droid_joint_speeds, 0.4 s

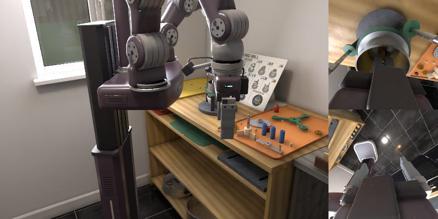R joints 43 3 26 117 0 34 -43, 274 -389 300, 0 0 -100, 0 -100 0, 94. L joints 49 43 26 92 0 18 -10, 315 478 115, -1 -1 -100, 62 -79 0, 11. Torso joints 875. Base. Camera 213 -991 572, -13 92 -36, 99 12 -5

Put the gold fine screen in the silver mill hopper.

[0.00, 0.00, 0.00, 0.00, 0.00, 0.00, 0.00, 0.00, 0.00, 0.01, 0.00, -0.01, -0.01, 0.01, 0.00, 0.75, 0.000, 0.000, 0.000, 0.000]
